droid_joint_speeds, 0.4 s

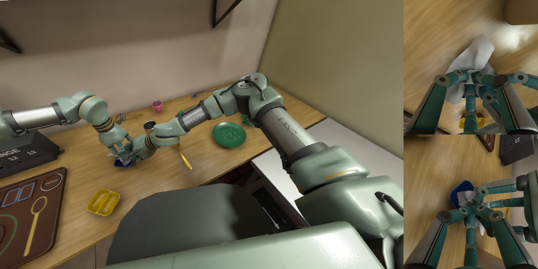R joints 92 1 -115 99 -147 27 -67, 454 236 846, 20 75 -63, 92 8 39, 0, tips 0 -6 147, 7 4 147, -6 4 147. L joints 96 50 -106 105 -113 90 -46, 479 264 835, -2 -6 -100, 28 -96 6, 3, tips 0 10 146, 9 -5 145, -7 -4 144. Torso joints 292. Base. Head -9 49. Camera 104 -9 1324, 65 -10 -75, -15 -99 0

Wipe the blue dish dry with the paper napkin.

[0.00, 0.00, 0.00, 0.00, 0.00, 0.00, 0.00, 1.00, 0.000, 0.000, 0.000, 0.000, 0.000, 0.000, 0.000, 0.000, 0.000, -0.03, 0.10, 0.12, 0.14, -0.06, 0.14, 0.98, 0.99, 0.000, 0.003, 0.001, 0.003, -0.003, 0.002, -0.004, -0.001, 0.003, 0.000, 0.000, 0.000, 0.000, 0.00, 0.00]
